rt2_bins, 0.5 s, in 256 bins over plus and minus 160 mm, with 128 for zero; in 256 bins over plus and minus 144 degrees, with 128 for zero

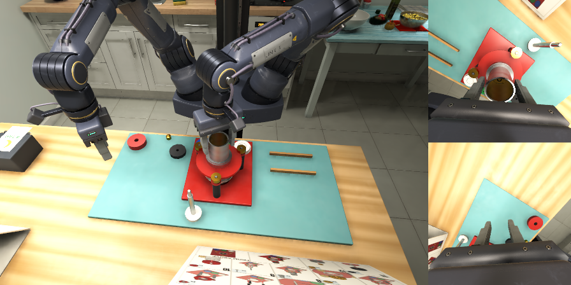R 548 -283 1042, 0 0 -100, -81 -58 0, 37. L 486 7 1023, 0 0 -100, 49 -87 0, 66. Base. Camera 912 59 1495, -67 -10 -73, -12 99 -3

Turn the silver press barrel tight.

0 128 128 128 128 128 128 169 128 128 128 128 128 130 158 128 128 128
